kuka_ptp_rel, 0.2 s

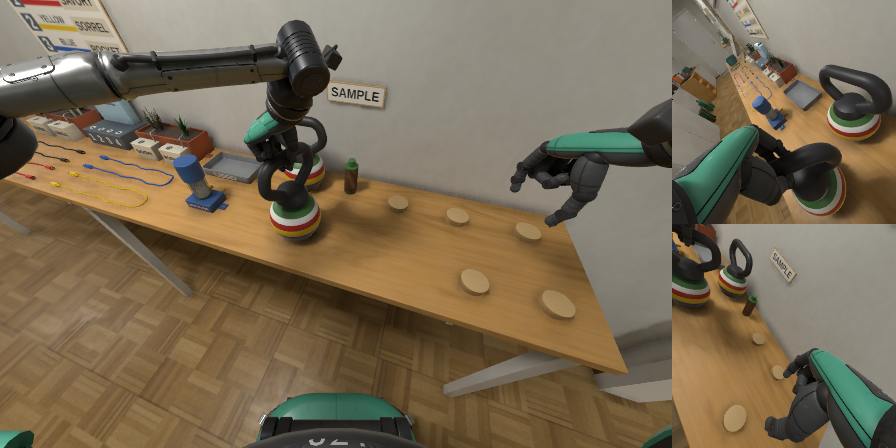R joints 128 98 -103 134 83 -73 28, 404 -310 250, -1 0 -100, 98 17 -1, 41, tips 15 8 124, 15 85 125, 6 44 74, -10 40 66, -21 40 60. L joints 110 27 -97 92 71 -104 125, 552 108 216, 4 -9 -99, -48 -88 6, 0, tips 14 -36 122, 25 -52 125, 4 -47 122, -10 -43 56, -22 -42 51. Torso joints 245. Base. Head 0 41. Camera 138 0 495, 66 0 -75, 0 -100 0

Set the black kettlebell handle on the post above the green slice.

R: PTP_REL {A1 0.01, A2 0.05, A3 0.02, A4 0.04, A5 0.01, A6 -0.02, A7 0.00}
R: GRIP(40.5)
L: PTP_REL {A1 -0.51, A2 0.04, A3 -0.20, A4 0.20, A5 -0.40, A6 0.32, A7 0.34}
